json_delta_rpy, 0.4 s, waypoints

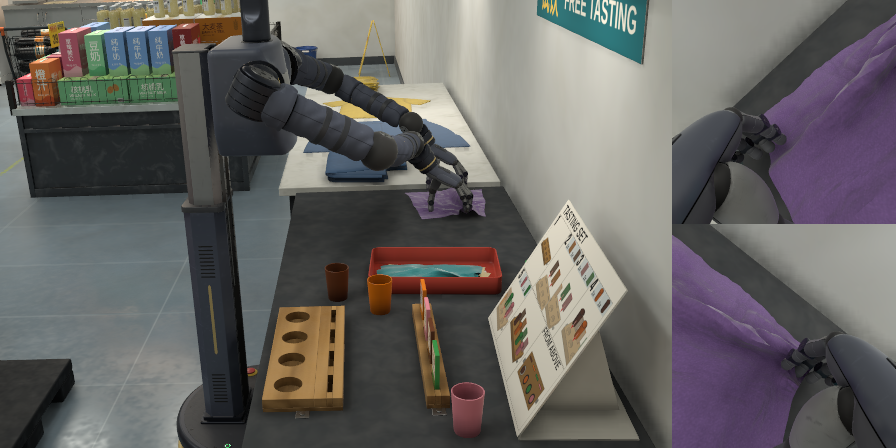R 543 159 25, 1 2 -100, 100 2 1, 83, tips 15 -2 124, 21 95 125, 4 96 125, -13 96 122, -28 97 106. L 547 355 24, 0 -2 -100, -100 8 -1, 84, tips 15 3 124, 21 -97 125, 4 -97 125, -12 -96 121, -27 -95 107. Base. Camera 379 -2024 785, -7 94 -35, 100 6 -4

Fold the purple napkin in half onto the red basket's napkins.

{"right": {"position": {"x": -0.1, "y": 0.2, "z": 1.8}, "rotation": {"roll": -0.1, "pitch": 0.5, "yaw": 1.3}, "grip": 0.87, "thumb": {"thumb_x": 0.1, "thumb_y": 0.0, "thumb_z": 0.0}, "index": {"index_x": 0.0, "index_y": 2.0, "index_z": 0.0}, "middle": {"middle_x": 0.1, "middle_y": -0.6, "middle_z": -0.5}, "ring": {"ring_x": 0.1, "ring_y": 0.4, "ring_z": -0.2}, "little": {"little_x": 0.0, "little_y": -0.5, "little_z": 0.4}}, "left": {"position": {"x": -4.2, "y": 0.1, "z": 2.5}, "rotation": {"roll": -0.4, "pitch": 0.3, "yaw": 1.4}, "grip": 0.87, "thumb": {"thumb_x": 0.1, "thumb_y": 0.0, "thumb_z": 0.0}, "index": {"index_x": 0.5, "index_y": 0.6, "index_z": -0.6}, "middle": {"middle_x": -0.1, "middle_y": 0.6, "middle_z": -0.1}, "ring": {"ring_x": 0.1, "ring_y": -0.2, "ring_z": -0.1}, "little": {"little_x": -0.3, "little_y": -1.9, "little_z": -0.9}}}
